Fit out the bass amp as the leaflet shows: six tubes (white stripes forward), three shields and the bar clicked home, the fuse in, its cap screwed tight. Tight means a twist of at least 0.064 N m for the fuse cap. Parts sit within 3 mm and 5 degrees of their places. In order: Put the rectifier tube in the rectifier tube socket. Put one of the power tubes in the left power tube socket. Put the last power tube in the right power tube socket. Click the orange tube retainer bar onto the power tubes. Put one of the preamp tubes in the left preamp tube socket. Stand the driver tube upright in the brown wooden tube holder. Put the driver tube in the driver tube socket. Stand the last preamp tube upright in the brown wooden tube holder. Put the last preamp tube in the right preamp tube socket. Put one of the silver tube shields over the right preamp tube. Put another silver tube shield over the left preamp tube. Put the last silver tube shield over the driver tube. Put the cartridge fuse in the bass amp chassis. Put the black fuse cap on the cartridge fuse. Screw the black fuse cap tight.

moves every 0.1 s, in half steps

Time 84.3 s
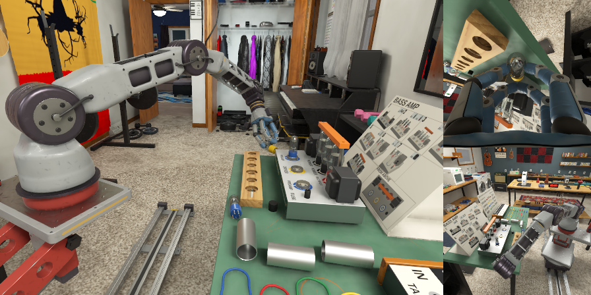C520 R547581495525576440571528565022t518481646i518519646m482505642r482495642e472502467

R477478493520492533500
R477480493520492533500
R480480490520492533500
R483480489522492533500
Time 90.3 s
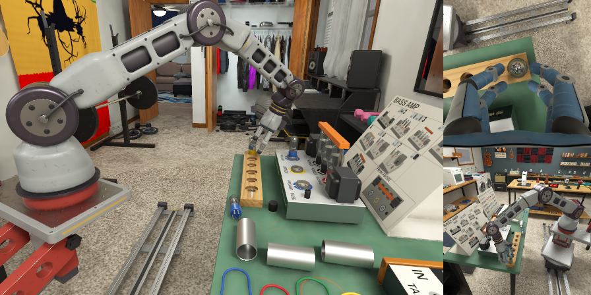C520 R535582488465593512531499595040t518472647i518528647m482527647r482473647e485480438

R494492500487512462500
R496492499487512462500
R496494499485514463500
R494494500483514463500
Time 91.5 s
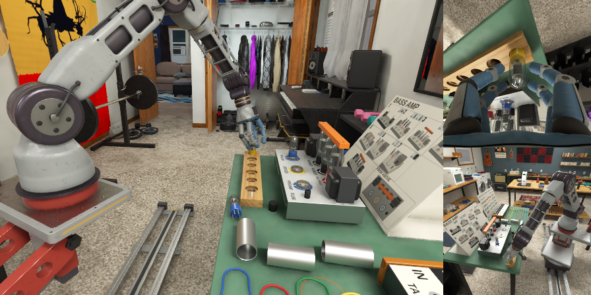C520 R533579487535591477556499583040t518472647i518528647m482527647r482473647e460462449

R495498504487508479500
R498498501491506486500
hold
hold
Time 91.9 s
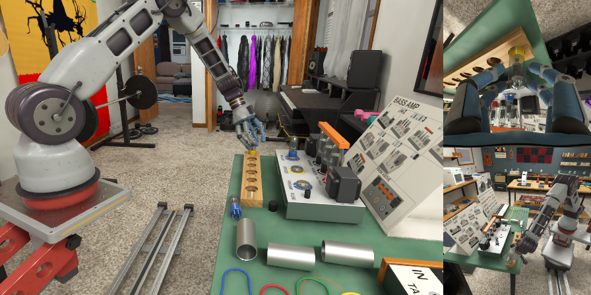C520 R532578488544585469559499581040t518472647i518528647m482527647r482473647e458463453

hold
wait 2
R500500500497498497500
R499500503495498491500
R497502503492496488500
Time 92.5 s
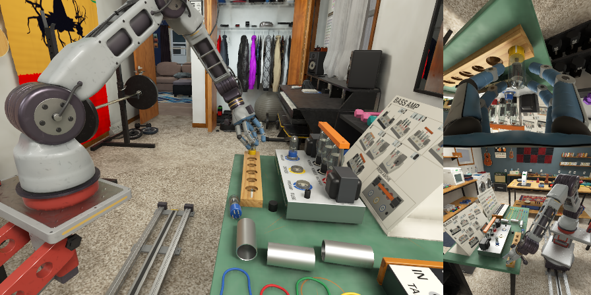C520 R532578488547582468558499581040t518472647i518528647m482527647r482473647e458464453

R497502503492496488500
R499500503492496490500
R499500503495496491500
hold
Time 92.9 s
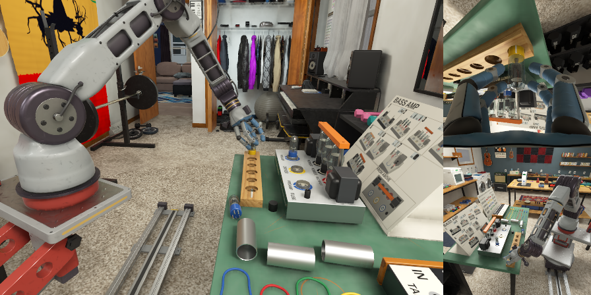C520 R532578488553577466556499583040t518472647i518528647m482527647r482473647e456465456

R500500500499498496500
hold
Rt500502500i500498500m500498500r500502500
Rt500505500i500494500m500495500r500505500
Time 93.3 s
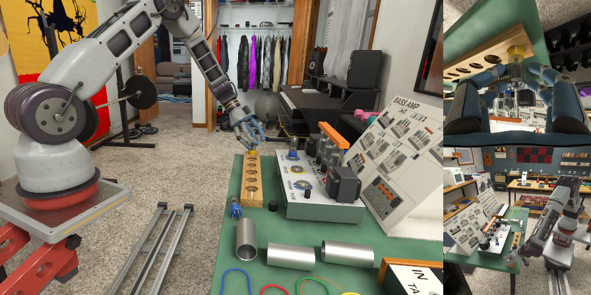C520 R532578488554577466555498583037t518473647i518527647m482526647r482474647e456465456

Rt500508500i500491500m500491500r500509500
Rt500510500i500489500m500489500r500511500
Rt500511500i500489500m500489500r500511500
Rt500505498i500491497m500493497r500507497
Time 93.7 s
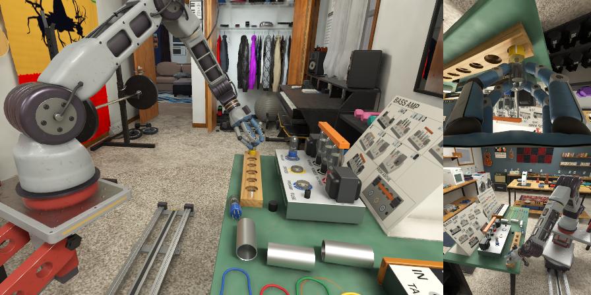C520 R532578488554577466555498583023t518481648i518521648m482514647r482486647e456465456

Rt501516492i500474487m500480489r500520489
Rt501526486i500460476m500469480r500531480
R500498500t500529484i500460475m500472481r500528481
R500484500t500532483i500458474m500473483r500527483
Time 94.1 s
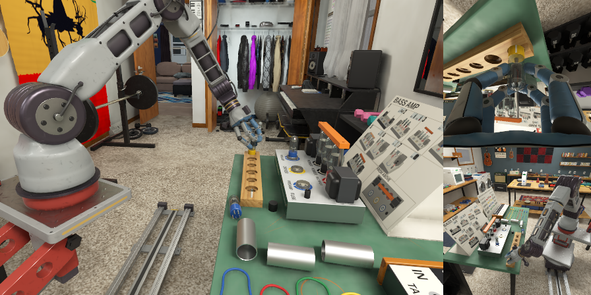C520 R532578488554577466555499583021t518481646i518518646m482505641r482495641e456465456

R500468500
R500462500
R500468500
R500480500
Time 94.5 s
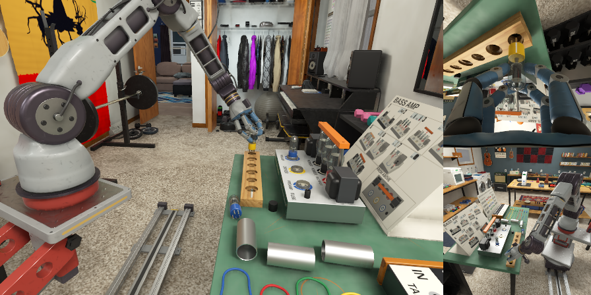C520 R532571488554577466555498583020t519481646i518518646m482505641r482495641e454461454

R500492500
hold
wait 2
R510494480500498500500
R521490457500494500500
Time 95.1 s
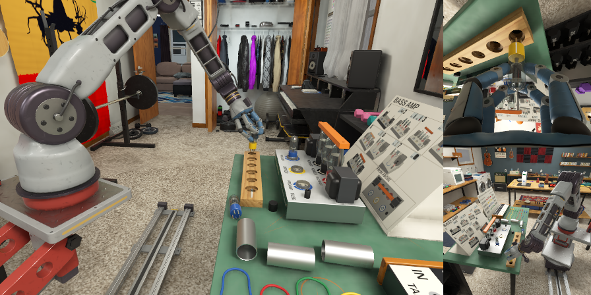C520 R534570486555577466554499584020t519481646i518518646m482505641r482495641e454460453

R535480429500490500500
R543474415500486500500
R548466405500482500500
R545464404500478500500
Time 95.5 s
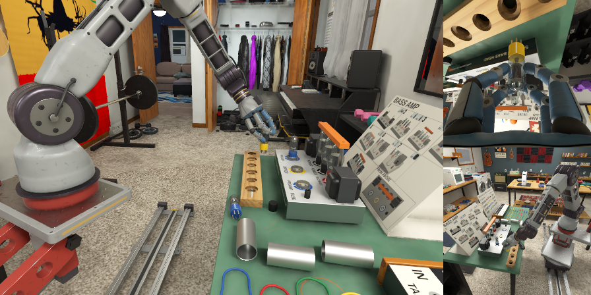C520 R542565469558576472545498589020t519481646i518518646m482505641r482495641e456453441

R545464402499476498500
R544466400499472498500
R546474400498470501500
R548482399499470503500
